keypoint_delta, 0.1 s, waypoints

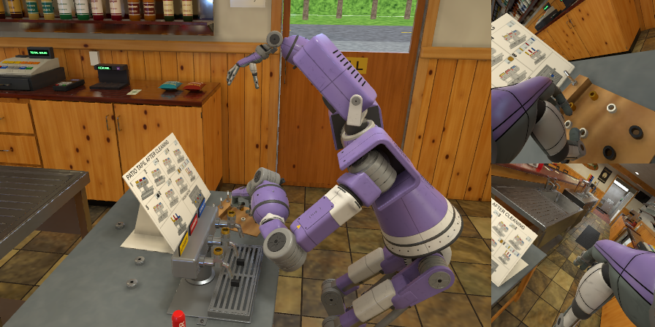R -9 365 1683, -12 99 -5, -99 -12 1, 96, tips 15 -12 123, 21 106 124, 4 106 125, -13 107 122. L -7 751 1287, -8 99 8, 70 12 -71, 13, tips 18 -27 106, 17 -67 108, 6 -43 75, -10 -40 66. Base. Camera 789, 0 40 92, 100 0 0

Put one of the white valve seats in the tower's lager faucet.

R500501498500499501500499503t500500500i500500500r500500500 L498530499501500497496499504t499500500m500500500r500500500 B500500500
